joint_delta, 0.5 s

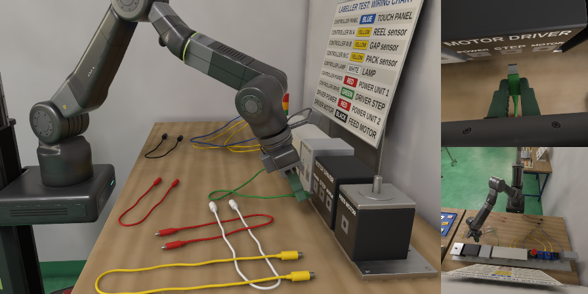R joints 28 51 61 15 47 -36, 667 -340 917, 42 0 -91, -1 -100 0, 14. Torso joints 432. Base. Camera 455 -1025 1242, 6 95 -30, 100 -7 -1

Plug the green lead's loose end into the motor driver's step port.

R495513476495509510486 B500500500
